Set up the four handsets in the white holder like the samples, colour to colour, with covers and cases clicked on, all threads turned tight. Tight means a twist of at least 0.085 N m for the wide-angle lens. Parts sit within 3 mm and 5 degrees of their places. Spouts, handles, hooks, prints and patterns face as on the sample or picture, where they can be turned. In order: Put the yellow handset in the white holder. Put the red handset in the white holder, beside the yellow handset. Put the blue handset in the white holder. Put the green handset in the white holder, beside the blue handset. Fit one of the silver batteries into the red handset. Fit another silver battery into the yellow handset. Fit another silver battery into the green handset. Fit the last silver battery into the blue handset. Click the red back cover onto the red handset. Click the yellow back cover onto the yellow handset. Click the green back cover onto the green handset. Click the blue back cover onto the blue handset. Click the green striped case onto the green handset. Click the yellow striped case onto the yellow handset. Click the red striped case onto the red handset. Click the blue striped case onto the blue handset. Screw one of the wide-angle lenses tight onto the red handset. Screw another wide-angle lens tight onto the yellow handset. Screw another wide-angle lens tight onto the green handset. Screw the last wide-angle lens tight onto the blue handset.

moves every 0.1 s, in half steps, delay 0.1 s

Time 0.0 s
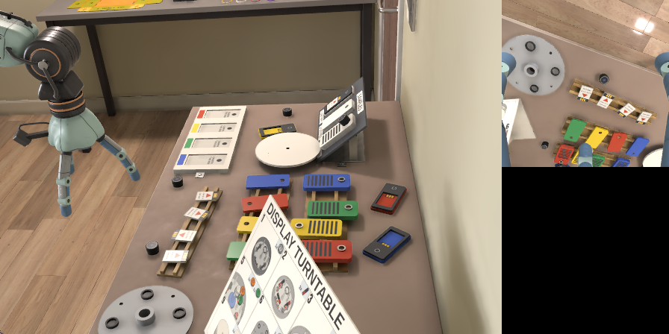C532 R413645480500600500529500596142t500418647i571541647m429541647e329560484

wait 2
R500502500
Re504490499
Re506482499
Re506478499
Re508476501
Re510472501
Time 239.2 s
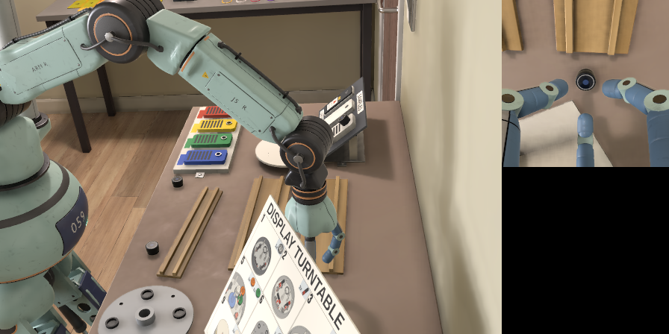C532 R512686462500600501580501440040t500471647i524514646m476514646e444575486

hold
R500514500
R500530498
R502538498
R502540500
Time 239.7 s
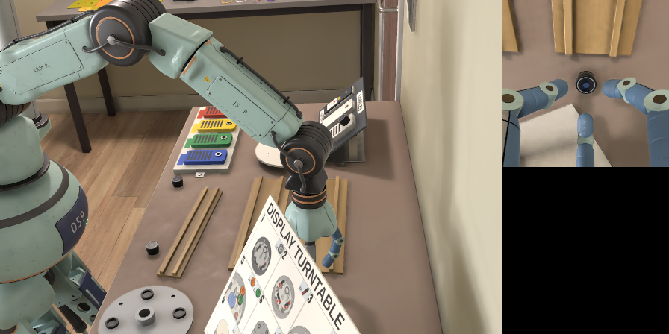C532 R512689462500600500580500440040t500471647i524514646m476514646e445577485

R500536500
R498528500
R500514500
hold
hold
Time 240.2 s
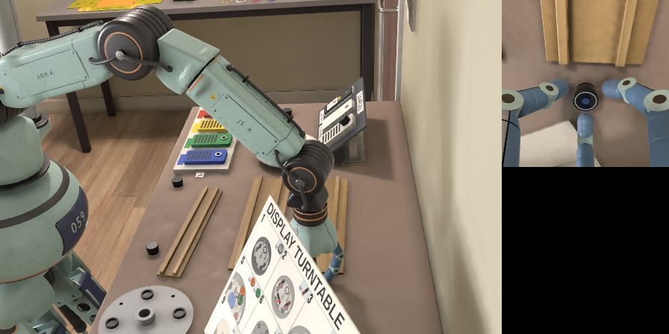C532 R512697462500600500580500440040t500471647i524514646m476514646e447583485

Rt500506500i495497500m505497500
Rt500512500i490494500m510494500
Rt500512500i490494500m510494500
Rt500502499i498498499m502499499
Rt500504498i495496497m505497497
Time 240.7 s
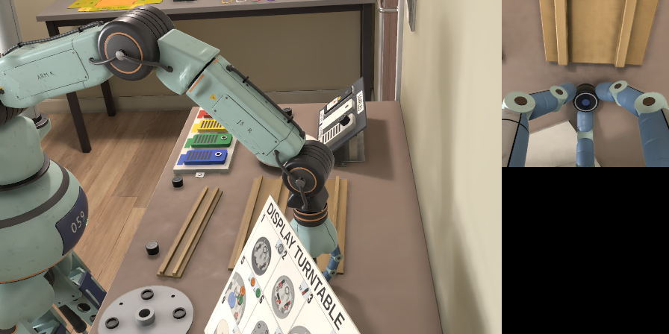C532 R513697462500600500580500440024t500481647i518511647m483510647e447583485

Rt500506496i492495495m508496495
Rt500506497
hold
Ri493496497m506496498
hold
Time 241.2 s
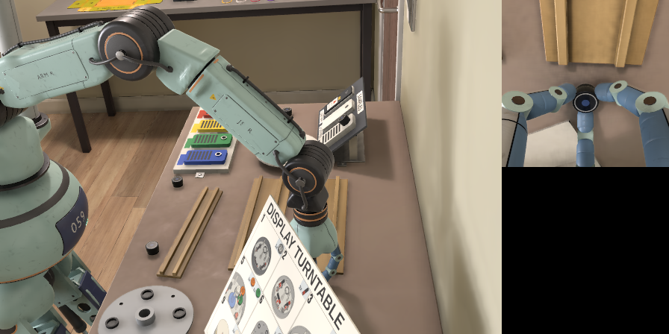C532 R512697462500600500580500440023t500481646i517510646m483510645e447583485

hold
R500482500
R500460504
R503444524
R504438544500496500500
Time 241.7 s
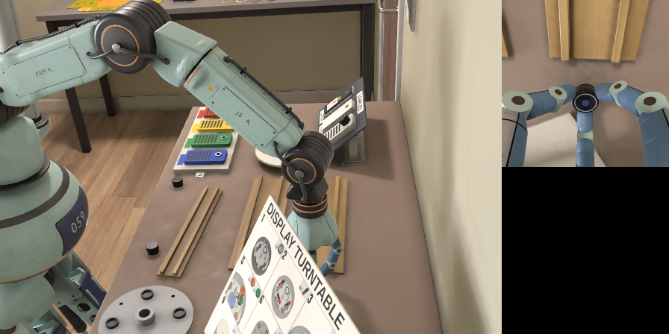C532 R513691463500600500580500440023t500481646i517510646m483510646e446580485

R496436556500482500500
R482440555500464500500
R468444547500448500500
R458446536500438500500
R455450532502432502500
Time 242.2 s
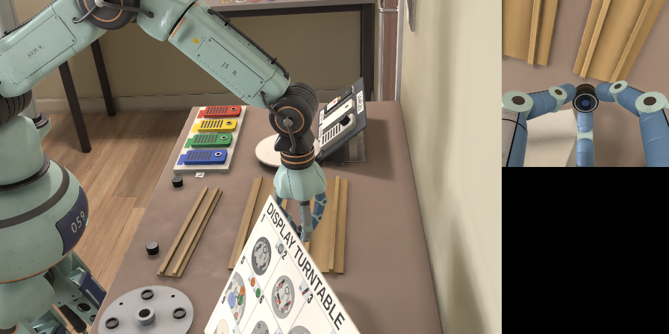C532 R509676476501600499593499462023t500481646i517510646m483510646e440564493

R453456532502432502500
R446470536500432502500
R442486540500432502500
R440496541500432500500
R438498541500432500500
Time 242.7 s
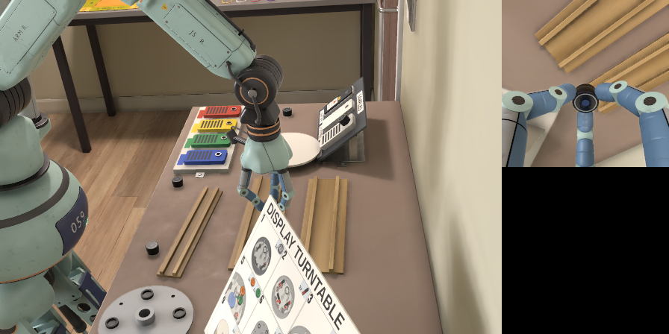C532 R493667486500600500595500532023t500481646i517510646m483510646e430548499

R436500543500432502500
R438500541500432502500
R440500541500434500500
R444500540500438500500
R455500530500452502500
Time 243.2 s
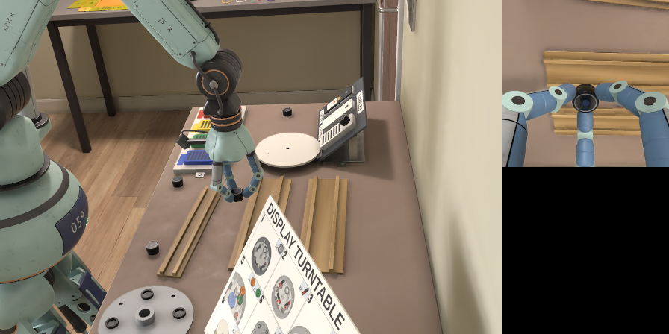C532 R476667498501600500557500582023t500481646i517510646m483510646e420539505

R469500521502466502500
R486500509502482500500t500505498m507495496
hold
R500500500500500502500
hold
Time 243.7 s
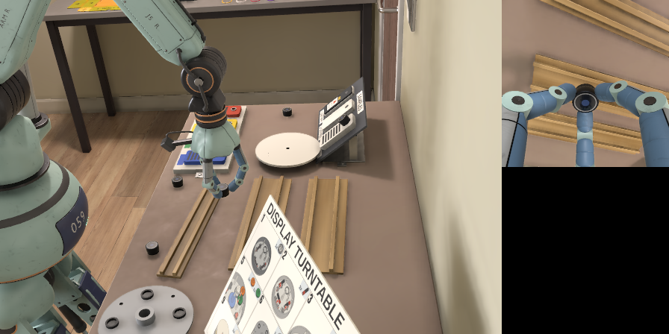C532 R470667502500600500537500593023t500481646i517510646m483509646e416536507

hold
hold
B499502500
B499506500
B498510500
B497514500
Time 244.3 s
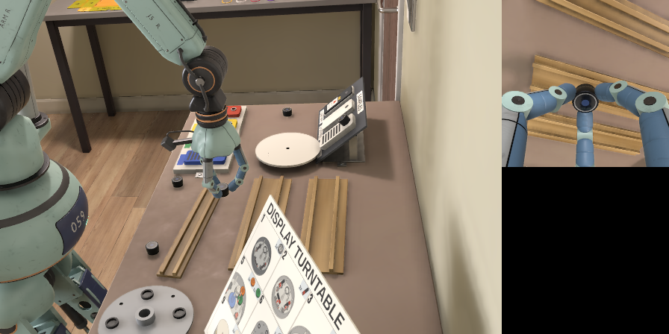C532 R470667502500600500537500593023t500481646i517510646m483509646e417536508

B496518500
B496522500
B495525499
B494528499
B493531500
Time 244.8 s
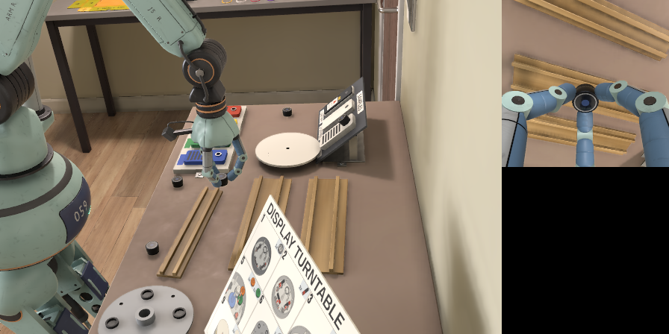C532 R469667513500600500538500593023t500481646i517510646m483509646e416536519

B493533500
B493534500
B493536499
R500500500 B492537499
B492538500
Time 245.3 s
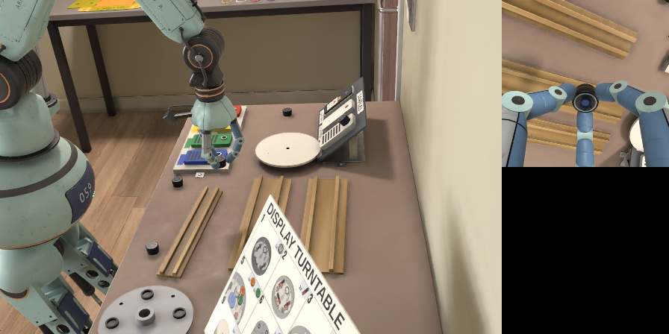C532 R467667532500600500538500593023t500481646i517510646m483509646e414536537

B492538500
B493537500
B493536499
B493535499
B493533500
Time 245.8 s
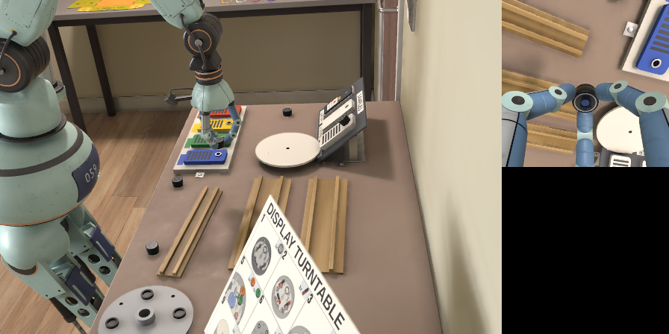C532 R465667553500600500538500593023t500481646i517510646m483509646e412536558

B493531500
B494529500
B495526500
Rm506496497 B495523500
B496519499
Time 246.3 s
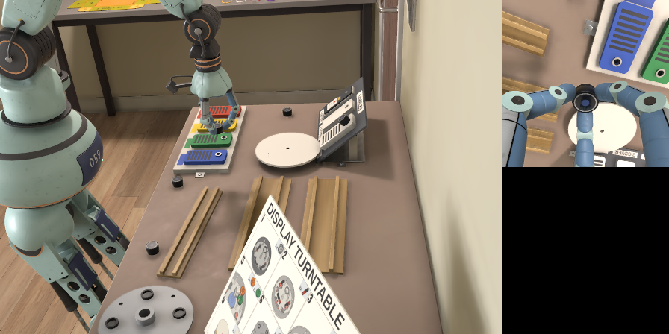C532 R464667570500600500538500593023t500481646i517510646m483509646e410536575

B497515499
B498511500
B498507500
B499503500
hold
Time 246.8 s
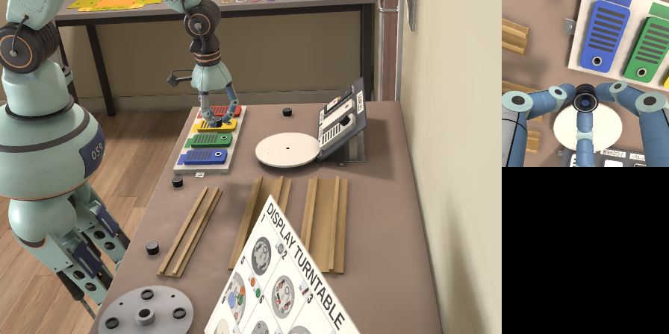C532 R463667577500600500538500592023t500481646i517510646m483509646e410536583

hold
hold
hold
hold
hold
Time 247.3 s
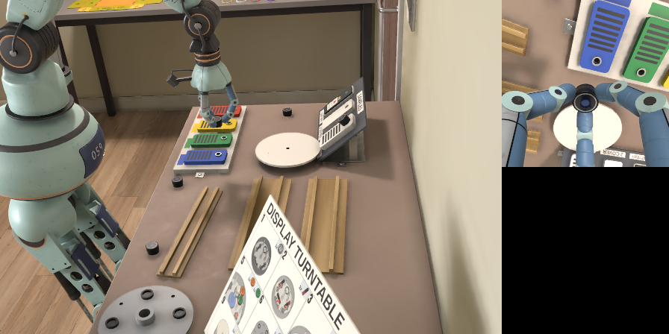C532 R463667577500600500538500592023t500481646i517510646m483509646e410536583

R501500516500488500500
R503500536500474500500
R504500558500458500500
R505500574500444500500
R507500582500436500500
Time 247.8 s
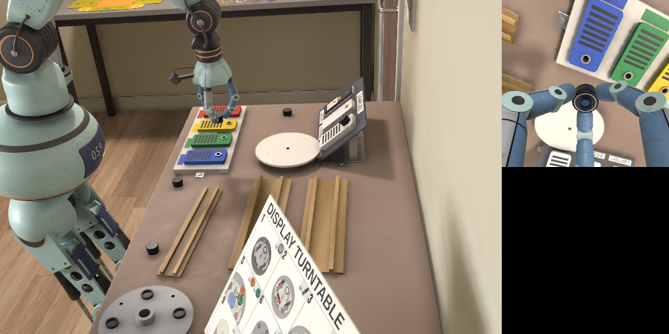C532 R463667585500600500520500598023t500481646i517510646m483509646e410536586

R507500586502434500500
R505500588502434500500
R505500588502436500500
R507500588502436500500
R507502586500434498500
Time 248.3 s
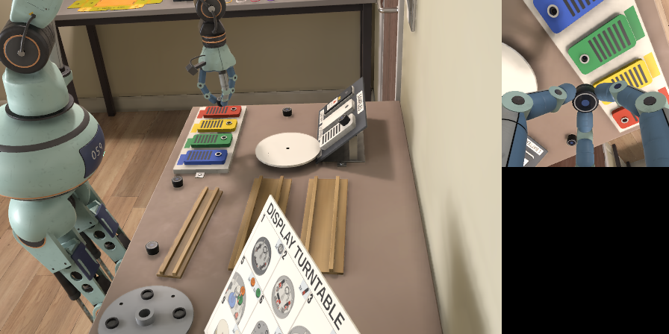C532 R465667608499600500459500591023t500481646i517510646m483509646e411537597

R507512584500432498500
R505524578502434500500
R505540572502436500500
R505550568502434500500
R506554564502436500500
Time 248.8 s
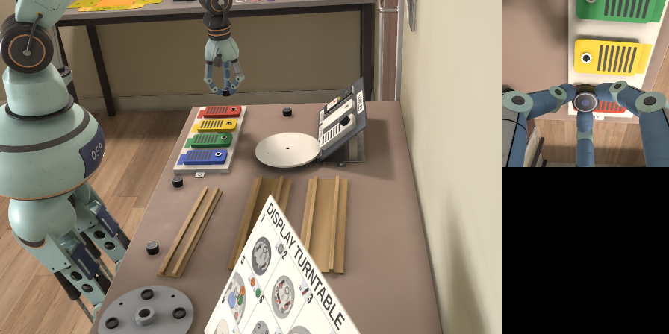C532 R466672631500600500413500549023t500481646i517510646m483509646e416543609

R504552558502440500500
R502542546500452498500
R501530532500468498500
R501514516502484500500
hold
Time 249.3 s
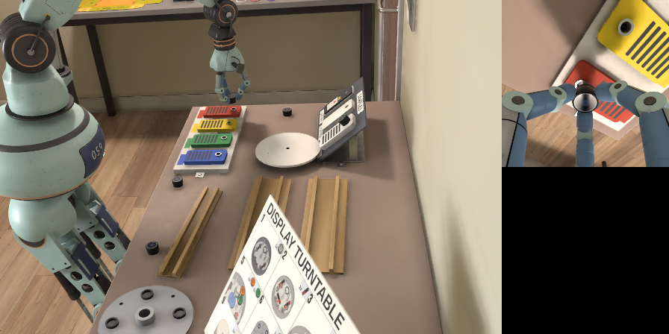C532 R467684645500600499400500502023t500481646i517510646m483509646e422553618

hold
hold
R502514500
R504528502
R504528502
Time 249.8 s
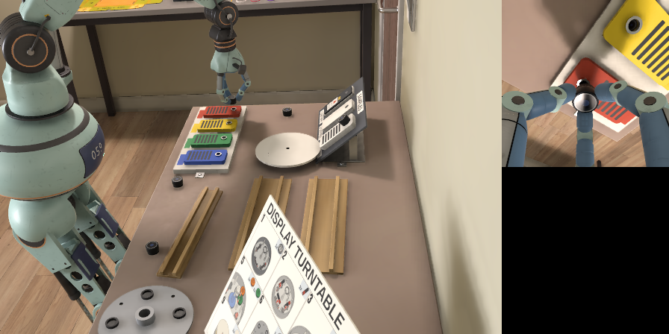C532 R467686646500600500400500500023t500481646i517510646m483509646e423554619

R502520500500500498500
R498512498
hold
R500500500
hold
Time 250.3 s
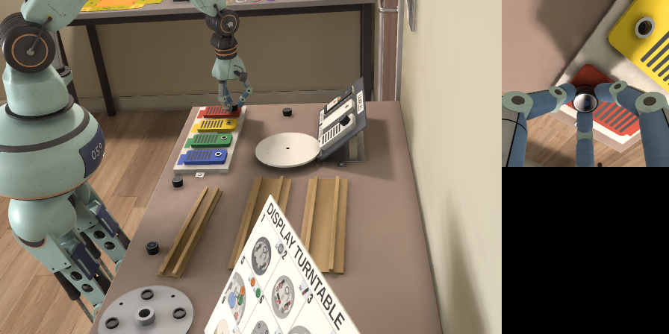C532 R468690646501600500400501500023t500481646i517510646m483509646e425557620

R500500500500504500500t500507497i492494496m509496496
R500500500500524500500t500511495i487491493m514493493
R500502500500546500500t500512495i486491493m515492493
R500502500500572500500
R500500500500594502500
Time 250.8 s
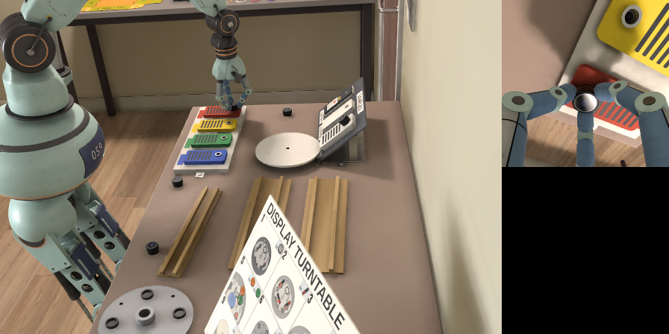C532 R468691646501600500403501525022t500481646i517509646m484509646e425557620

R500500500500602502500
R500502500500602500500
R500502500500604500500
R500500500500602500500
R500502500500602500500
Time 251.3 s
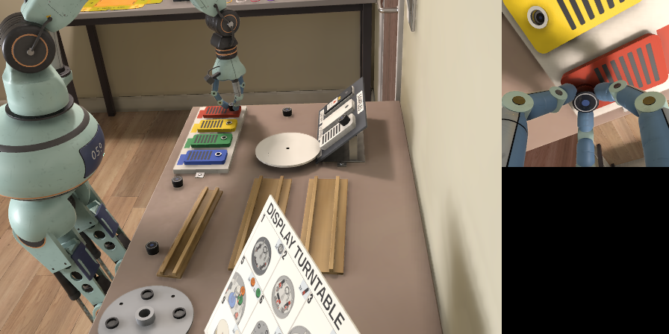C532 R468691646500600500465500594022t500481646i517509646m484510646e425557620

R500502500500604502500i485492492m513491492
R500500500500604502500
R502502500500602500500
R500502500500602500500
R500500500500604500500
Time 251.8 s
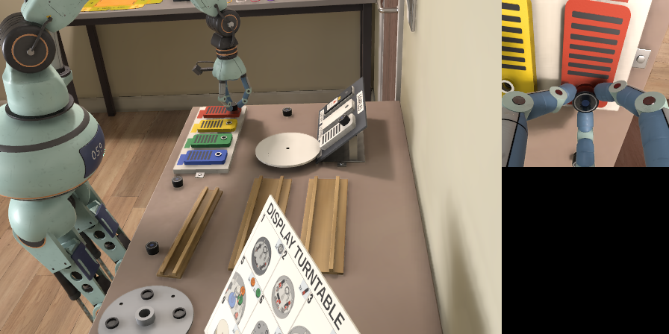C532 R468691646500600500558500581022t500481646i517509646m484509645e425557620

R500500500500604500500
R500502500500602500500
R500502500500604500500
R500500500500604500500
R500502500500602500500
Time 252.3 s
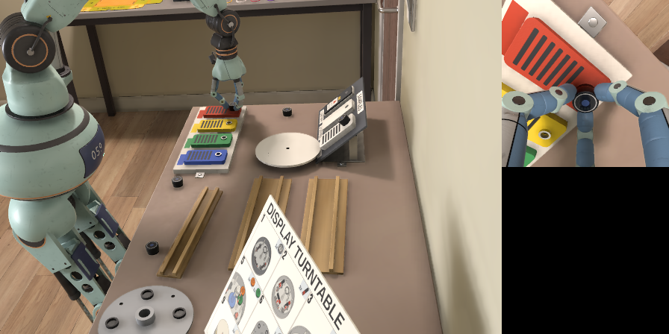C532 R468691646500600500600500497022t500481646i517509646m484509645e425557620

R500502500500602500500
R500500500500602500500
R500502500500602500500
R502502500500604500500
R500502500500604500500
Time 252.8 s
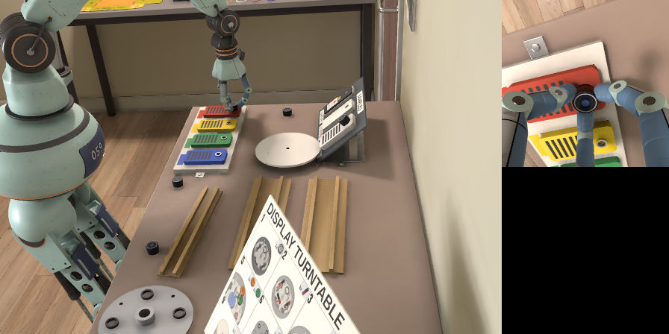C532 R468691646500600500553500415022t500481646i517509646m484509645e425557620

R500502500500602500500
R500502500500602500500
R500502500500602500500
R500502500500600500500
R500502500500582500500
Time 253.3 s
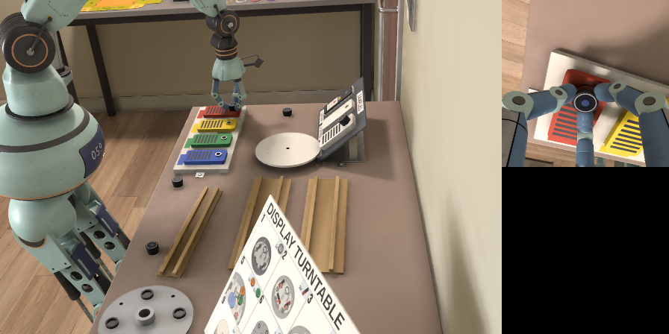C532 R468691646500600501468501405022t500481646i517509646m484509645e425557620

R500500500500562500500
R500500500500534500500
hold
hold
R502500500498498502500t500509496i489494495m510493495
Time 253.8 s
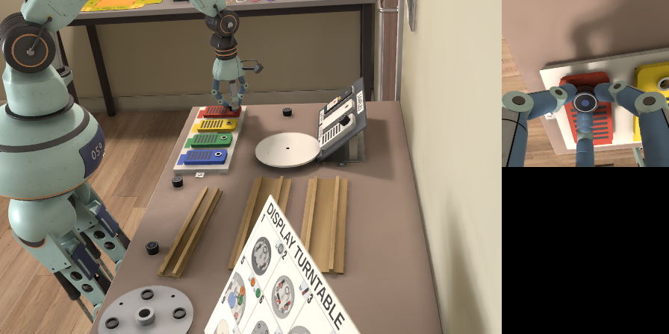C532 R468691646501600501428501430022t500481646i517509646m484509645e425557620

R502500500498494502500t500503499i496498499m503498499
R500500500500484500500t500499500i501500500m499500500
R500500500502468500500t500497500i503501500m498501500
R500502500500438500500t500496500i503501500m497502500
R500502500500412500500
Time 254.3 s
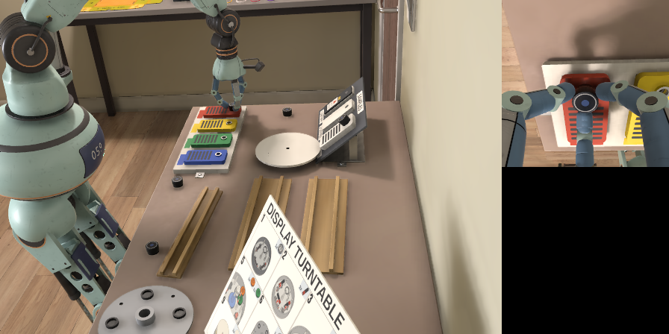C532 R468691646500600500443500418027t500479646i518511646m481510646e425557620

R500500500500400500500i502501500
R500500500500396500500t500498500i502501500m499501500
R500500500500396500500m499501500
R500500500502398500500
R500500500502398500500i501501500
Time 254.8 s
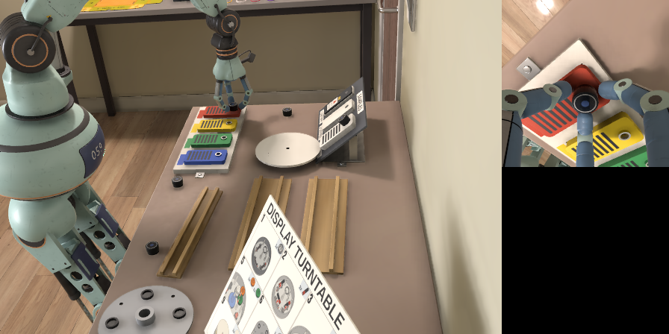C532 R468691646500600500535500406033t500475646i521512646m479512646e425557620

R500500500500398500500
R500500500500398500500m499501500
R500500500500398500500
R500500500500398500500
R500500500500396500500
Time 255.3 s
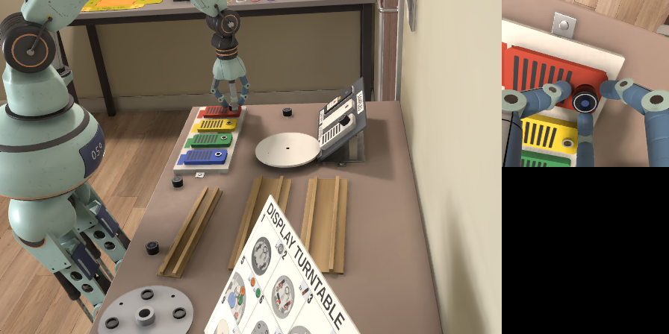C532 R468691646500600500597500475035t500475646i522513646m478513646e425557620

R500500500500396500500
R500500500500396500500
R500500500500398500500
R500500500500398500500
R500500500500398500500
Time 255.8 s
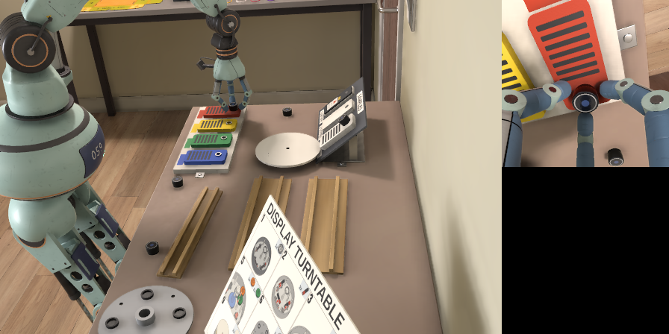C532 R468691646500600500574500567035t500475646i522513646m478513646e425557620

R500500500500398500500
R500500500500398500500
R500500500500398500500
R500500500500398500500
R500500500500398500500
